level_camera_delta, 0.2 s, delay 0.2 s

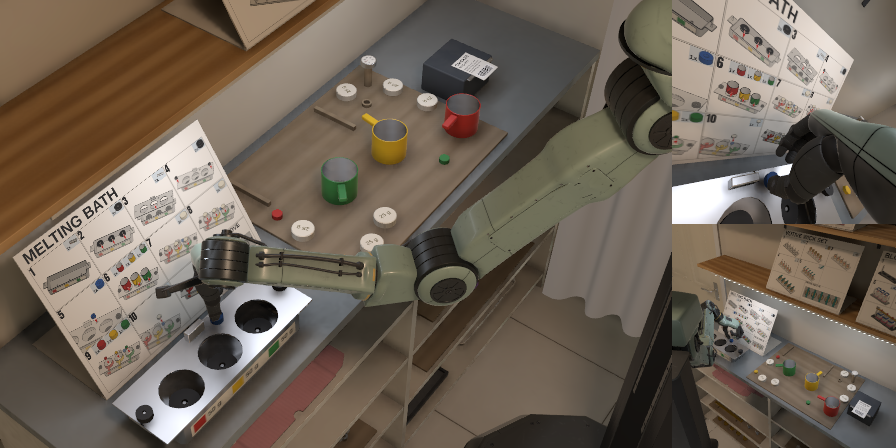R -213 1328 1083, 0 100 0, -23 0 97, 33, tips 22 30 149, 31 82 150, 8 82 150, -14 49 80. Base. Camera 1422, 0 72 69, 100 0 0

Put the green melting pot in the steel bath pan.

R504498483500500500499t498500499i500500500m500500500r500500500 B500500500
